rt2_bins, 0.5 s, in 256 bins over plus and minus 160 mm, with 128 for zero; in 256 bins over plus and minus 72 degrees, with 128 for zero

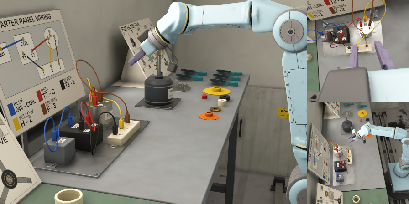R 584 -115 234, 75 6 -66, 7 -100 0, 37. Base. Camera 160 1040 481, 28 -91 -29, -95 -30 0

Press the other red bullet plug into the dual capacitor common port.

0 99 128 85 128 129 127 111 128 128 128
